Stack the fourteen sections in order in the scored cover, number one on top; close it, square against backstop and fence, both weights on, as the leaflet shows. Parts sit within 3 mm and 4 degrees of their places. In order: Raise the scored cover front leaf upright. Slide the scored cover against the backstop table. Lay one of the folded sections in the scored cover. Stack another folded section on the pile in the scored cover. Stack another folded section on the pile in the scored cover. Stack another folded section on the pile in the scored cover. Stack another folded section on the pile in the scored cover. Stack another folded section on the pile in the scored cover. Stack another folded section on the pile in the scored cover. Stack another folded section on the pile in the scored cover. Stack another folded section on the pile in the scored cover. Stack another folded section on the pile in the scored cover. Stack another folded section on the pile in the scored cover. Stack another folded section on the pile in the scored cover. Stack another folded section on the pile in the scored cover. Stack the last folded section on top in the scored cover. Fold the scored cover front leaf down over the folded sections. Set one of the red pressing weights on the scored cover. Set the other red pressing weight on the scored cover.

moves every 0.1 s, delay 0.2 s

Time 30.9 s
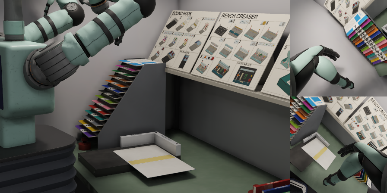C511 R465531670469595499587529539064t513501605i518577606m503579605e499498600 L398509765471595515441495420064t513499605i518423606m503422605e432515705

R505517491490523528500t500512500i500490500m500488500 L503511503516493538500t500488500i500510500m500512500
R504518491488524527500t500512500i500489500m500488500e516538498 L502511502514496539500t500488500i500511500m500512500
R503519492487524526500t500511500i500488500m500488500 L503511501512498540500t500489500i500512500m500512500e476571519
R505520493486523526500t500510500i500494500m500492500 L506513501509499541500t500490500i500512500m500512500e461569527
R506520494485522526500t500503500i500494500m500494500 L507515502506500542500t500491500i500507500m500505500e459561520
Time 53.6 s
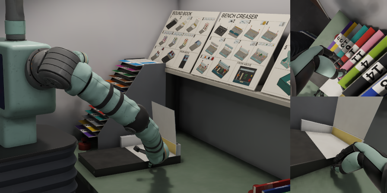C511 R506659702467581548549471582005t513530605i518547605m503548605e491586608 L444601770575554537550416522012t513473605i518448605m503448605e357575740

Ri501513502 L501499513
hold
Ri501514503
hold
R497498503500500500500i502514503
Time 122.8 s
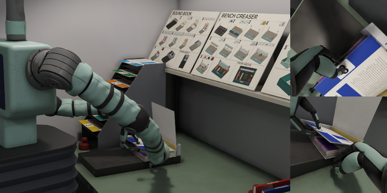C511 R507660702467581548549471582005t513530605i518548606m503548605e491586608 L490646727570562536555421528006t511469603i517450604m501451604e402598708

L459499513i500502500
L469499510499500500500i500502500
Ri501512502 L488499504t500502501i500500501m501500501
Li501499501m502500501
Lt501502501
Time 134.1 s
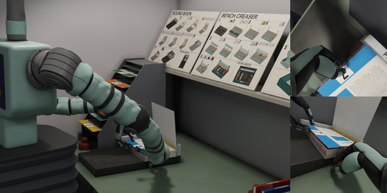C511 R507660702468581548549471582005t513530605i518548606m503548605e491586608 L480645731568564535557423529008t513470603i516449605m503449605e393600713

Lt500502501i501499500
L498499501
Lt500501500
R498497498 L496495496
R503497488i501512502 L495487486501502501500
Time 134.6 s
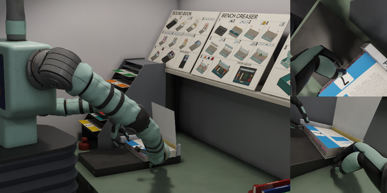C511 R507660702467581548549471582005t513530605i518548605m503548605e491586608 L479645731568565535558424529011t512472604i517449605m503448605e392600713

R508494482 L485480486504502500500
R511490480i499497500 L469477497507501497500
R510487485499500496500t500495499i499496498m500506500 L458477506509501495500
R510485495497499490500t500489500i499501498m500511500 L454476509509501494500e452506507
R510483501495499486500t500484500i500510498m500513500 L454477512508501494500e453503506
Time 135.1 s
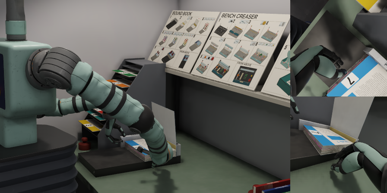C511 R511657695468582548549471582010t513530605i518557607m503548605e497584599 L469636728570560538556420522012t512473604i517449605m503448605e379603715

R510483503494499484500t500482500i500515499m500515500 L456479515508501495500e454498507
R510484504494499484500t500482500i500517500m500517500 L460482519506500496500
R511483503495499484500t500483500i500516500m500518500 L464485525503500497500
R511483503495499484500 L468490531499500499500e466484511
R511484503495499484500 L472495538496500501500e473483511
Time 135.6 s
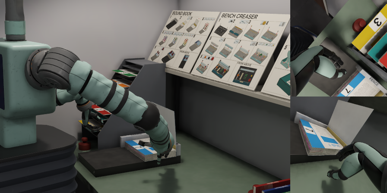C511 R518649696492592539539467586052t513507605i518573605m503571605e500581596 L446625737576547544548413510012t512473604i517449605m503448605e354601720

R509487502496499487500 L476498542494499501500e480483512
R504493500498500494500 L479500543492499501500e487484512
L482500541493500502500e493486511
L487500537495500502500
L493501531496499501500
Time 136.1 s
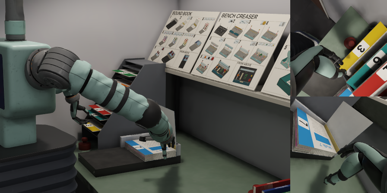C511 R523644697511594532531466589069t513498605i518580605m503580605e501579596 L432624759575553539549415520012t512473604i517449605m503448605e343592726

L498501526
L500500517
L500498507500500500500
hold
hold
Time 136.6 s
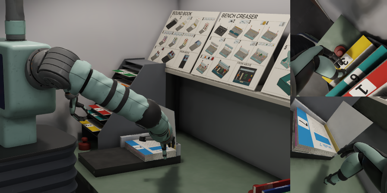C511 R523644697511594533531466589069t513498605i518580605m503580605e501580596 L430625773575556537550417524012t512473604i517449605m503448605e346589729

hold
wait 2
R499499498 L501499497
L501499496
L501498497
hold
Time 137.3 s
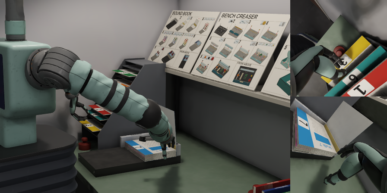C511 R523644696511594533531466589069t513498605i518580605m503580605e501580595 L430625773575556537550417525012t512473604i517449605m503448605e346589729

hold
L511498505
L521498510
L519498508
L513498505t500498500i501501500m500503500
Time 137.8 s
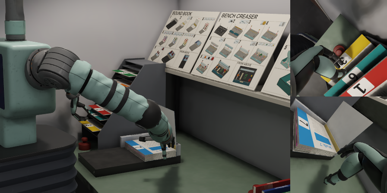C511 R523644696511594533531466589069t513498605i518580605m503580605e501580595 L432625774575556537550417525012t512473604i517449605m503448605e348589730

Lt500496500i501503500m500505500
L500498499501500498500t500496500m500505500
L499498499502500496500t500496500i500504500m500505499e498507494
L499498499503500495500t500496500i500504500m500500499
L500498498504500494500t500501500i500504500
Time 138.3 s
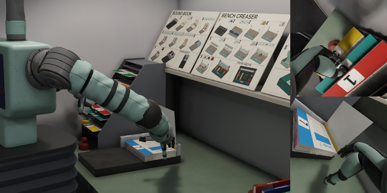C511 R523644696511594533531466589069t513498605i518580605m503580605e501580595 L438625777576554537548416524005t512469604i518451605m503452606e354590730

L499498497504500493500t500499500i500501500m500501500
L490499494505500489500t501488495i499507497m501505498
L480500490507500485500t503476489i499513493m501509496
L472500486508500484500t504470484i498518490m501511495
L467500483508500484500t504473485
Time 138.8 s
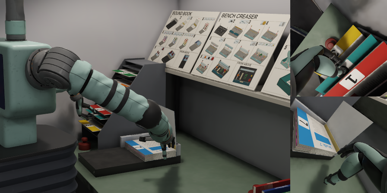C511 R523644697511594533531466589069t513498605i518580605m503580605e501580595 L436625776583538541534408517000t513467604i518454605m504454605e344595723

L463500481508500483500m500510495e450501465
L460499479508500484500e445486470
L459498478508500486500e446473477
L461498475506501489500e451465483
L472497464503507493500e461457496
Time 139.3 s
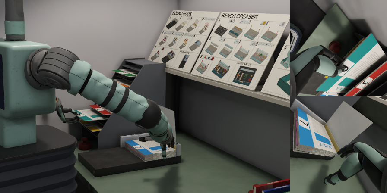C511 R523644696511594533531466589069t513498605i518580605m503580605e501580595 L416624767589506545505400502000t513465603i519455604m504455604e316591706

L486496453501513497500e472452509
L500496448500517500500e486457518
L511496447499518502500e498467523
L517496448499516502500e506482520
L522496450499513502500i498515492e510498514
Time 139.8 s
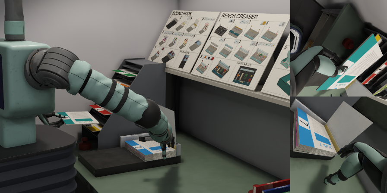C511 R523644696511594533531466589069t513498605i518580605m503580605e501580596 L408623743596498526498400499000t513466604i519456604m504455604e303570710

L526497452499508503500e514516507
L530498455499503504500
L538501468500498503500
L544505481500494502500
L546506488500492501500e545555482
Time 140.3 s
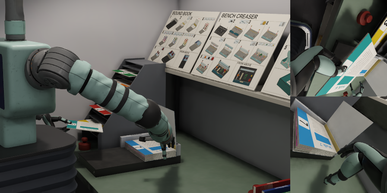C511 R523644696511594533531466589069t513498605i518580605m503580605e501580595 L421623720599503512503400500000t513466604i516455604m504456604e309578711

L545506490499492501500e548548481
L544506493499493502500e550538484
L543506496500493502500
L542506499499492502500
L541507501499492503500
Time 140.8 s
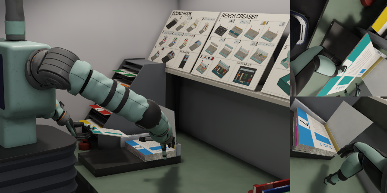C511 R523644696511594533531466589069t513498605i518580605m503580605e501580595 L446627714597506525505400501000t513466604i516455604m504456604e334606702

L541507505499493503500e550512490
L540507508499493503500
L539508510499493503500
L536507511499493503500
L521504507
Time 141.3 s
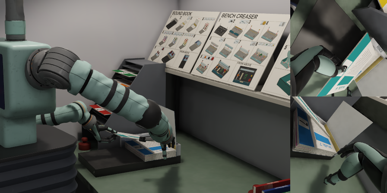C511 R523644696511594533531466589069t513498605i518580605m503580605e501580595 L470632716592511538510401504000t513466604i516455604m504456604e362614697

L505500503
Lt503472484i501516492m500507496
hold
hold
hold
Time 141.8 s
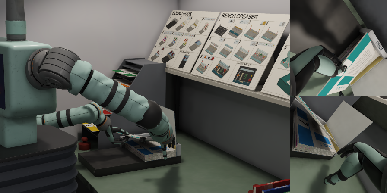C511 R523644696511594533531466589069t513498605i518580605m503580605e501580595 L480634719589514544512401506000t513466604i516455604m504456604e374614697

L499499501
L499500502
hold
hold
hold
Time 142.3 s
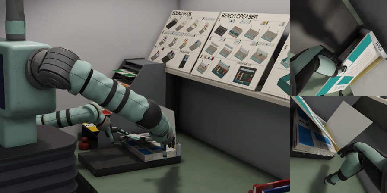C511 R523644696511594533531466589069t513498605i518580605m503580605e501580595 L480634720589514544513401506000t513466604i516455604m504456604e374613697

L504499502499499508500
L509501506498498516500
L512506508496498517500e535488511
L513511509493499516500e534483518
L512512510492499514500e531481518
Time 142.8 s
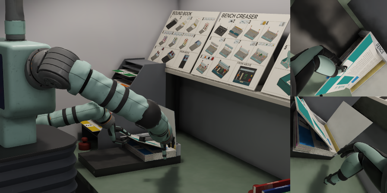C511 R523644696511594533531466589069t513498605i518580605m503580605e501580595 L483637722584531545530405510000t513466604i516456604m504456604e384611700

R498498502 L511509509492499511500t502473485m500509496e528482513
R493499515 L510507507491500509500e525482511
R488500529 L509505506491500508500t502480490i500513494m499508496e523482512
R487501534 L505502505494500506500t501493497i500505498m499503498e517487508
R489502531 L501500502497500504500t501501500i500500499m500500499e510493503
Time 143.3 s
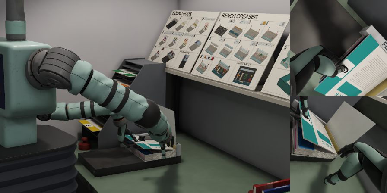C511 R521644703511594533531465589069t513498605i518580605m503580605e499580602 L490643727574555539549416524000t512464603i516454605m504454605e398601707

R493503521 L500498500499500503500t501502500i500500499m501500499
R496506510 L500497500499500503500t501502500i500499499m501500499
R498507504 L500497500499500503500t501503500i500499500m501499499
R499507501 L500498499498500503500t501503500i500498500m500498499e507493504
L500498499498500503500
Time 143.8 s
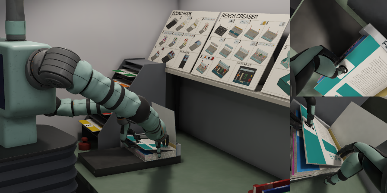C511 R518648713511594533531466589069t513498605i518580605m503580605e492580614 L490644728571560536554420527003t512467603i516451604m504452605e401599708

R499500499 L496498498499500503500m500499500
L478498489
L462498482
L471499486t500501501m500501500
Lt500502501i501501500m499500500
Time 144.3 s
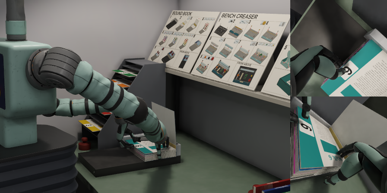C511 R518650714511594533531465589070t513498605i518581605m503581605e490582616 L482644723568564535557423529007t513469603i516449604m505449604e395602709

L499499499t500502501i501500501
Lt500502501i501499501m499499501
hold
hold
hold
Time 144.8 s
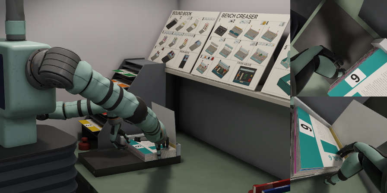C511 R518650714511594533531466589070t513498605i518581605m503581605e490581616 L479644722568564535557423529011t512472604i517449605m504449605e393603709

R497497499 L498497498
L499498498
hold
hold
hold
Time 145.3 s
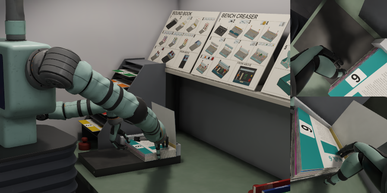C511 R517649714511594533531466589070t513498605i518581605m503581605e490581616 L479644722568564535557423529011t512473605i517449605m503448605e393603708

R502489490 L497481509501501500500
R504481480 L494464518503502500500
R505485473 L488457519506501498500
R507492471 L481456517508501496500e485498512
R508495470 L477456517508501496500e483499511
R507495473 L476455517508500495500e484496513
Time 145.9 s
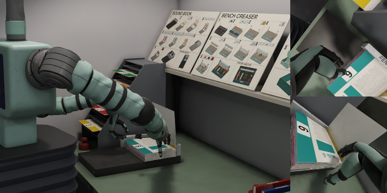C511 R520644707511594533531466589070t513498605i518581605m503581605e497580606 L477631728570562537557421524011t512473605i517449605m503448605e391601713

R504497483 L477456518508500495500e485494515
L479457520507501496500e487491516
L482459524505500497500e491488517
L486462529503500497500e494484518
L491466534500500498500e498481519
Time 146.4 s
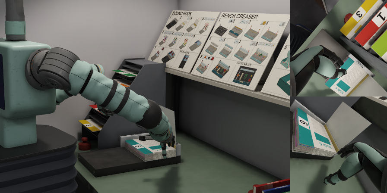C511 R523643696511594533531465589070t513498605i518581605m503581605e501580595 L463605740576548544549414510011t512473605i517449605m503448605e380597723

L494468539497499500500e503477520
L497470542495499501500e508474520
L499472544494500501500e511472518
L500473544493500501500e514471516
L500475543494499501500e516471513
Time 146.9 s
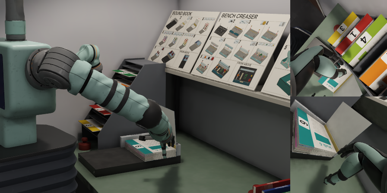C511 R523643696511594533531466589070t513498605i518581605m503581605e501579595 L460588761576550542548414515011t512473605i517449605m503448605e382584734

L501480539495499501500e517474509
L502484534497500501500e518477506
L503490528498500501500
L504495523
L502498512501499500500
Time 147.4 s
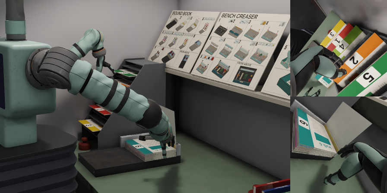C511 R523643696511594533531466589070t513498605i518581605m503581605e501580595 L461577784575556536550417524011t512473605i517449605m503448605e391570739

L500499502
hold
hold
L511498504
L522498509
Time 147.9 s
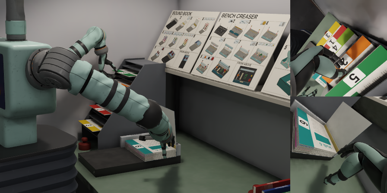C511 R523643696511594533531466589070t513498605i518581605m503581605e501580595 L462577789574556536550417525011t512473605i517449605m503448605e392568739

L520498508
L512498504t500497500i500503500m500503500
L505498501501500499500t500494500i500505500m500505500
L501498499502500497500i500505500m500506500
L498498498502500496500t500495500i500506500m500506500
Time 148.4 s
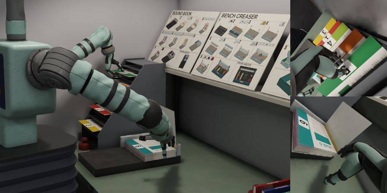C511 R523643696511594533531466589070t513498605i518581605m503581605e501580595 L471577793574556536550417525008t512471605i517450606m503450606e400561738

L498498498503500495500t501498499i500502499m500501499
L499499499503500494500t502486494i500508496m500504497
L498498498503500493500t503475488i499515493m501507496
L490499494505500489500t504470483i499519490m501510494
L481500490507500486500t504472484
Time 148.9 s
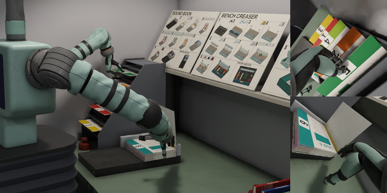C511 R523643696511594533531466589070t513498605i518581605m503581605e501580595 L471577793578549539544413521001t513468604i518454605m503454605e397565738

L472500486508500484500t504473485i500519490m500511494
L466500483508500483500e458542486
L462500481508500483500m500510495e457541480
L461500479507500484500e456537477
L460498478506501486500e458531475
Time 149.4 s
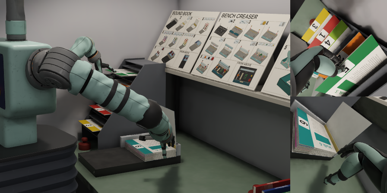C511 R523643696511594533531466589070t513498605i518581605m503581605e501580595 L457577787588518544516402507000t513465604i517455605m504455604e373589732

L462498475505502489500e462525474
L473496465503507494500e468516480
L487495454501513498500e475507488
L501496449500517500500e484502495
L511496448499518502500e494499500
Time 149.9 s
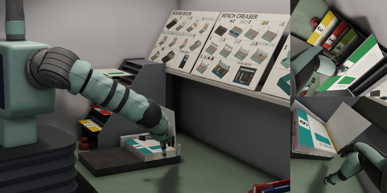C511 R523643696511594533531466589070t513498605i518581605m503581605e501579595 L439575771592497538497400498000t513466604i517456604m504455604e353600721

L517496449499516502500e503497503
L522496450499513502500e510497505
L527497452500508503500e520497508
L530500455500503504500e528498506
L528515462499498503500e527510491
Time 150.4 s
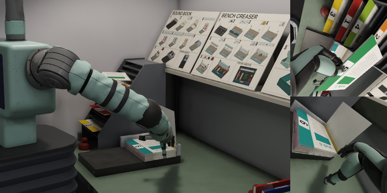C511 R523643696511594533531466589070t513498605i518581605m503581605e501579595 L448574743599500513500400500000t513466604i517456604m504455604e355599722

L525531470499494502500e521522474
L523539475500492501500e516525466
L521540479500492501500e513522465
L520541482499492501500t504471484i499517491m500508496e510518468
L519542484499492502500e508514472
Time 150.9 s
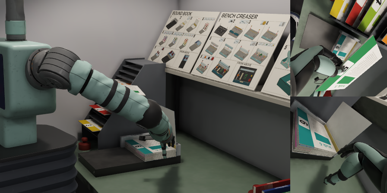C511 R523643696511594533531466589070t513498605i518581605m503581605e501579595 L462587727598505520505400501000t513466604i517456604m504455604e365606713

L518543488500493502500e507510476
L517544491499493502500e507508480
L516544493499493503500e508506484
L514544496499493504500e509504486
L513545499499493503500e510502489
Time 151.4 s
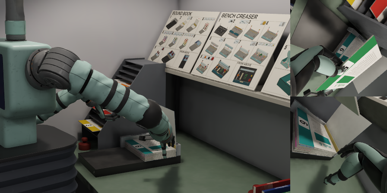C511 R523643696511594533531466589070t513498605i518581605m503581605e501580595 L474613720593509535508400503000t513466604i517456604m505455604e370614697

L512542500499494503500e510499497
L506525500499496502500e507498503
L500508501
hold
hold
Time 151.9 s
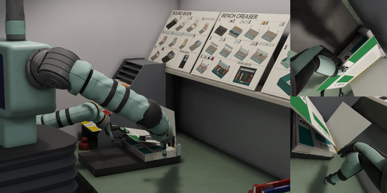C511 R523643696511594533531466589070t513498605i518581605m503581605e501579595 L480632719589513544512401506000t513466604i517456604m505455604e374614695

hold
hold
L500498500
hold
L499499500
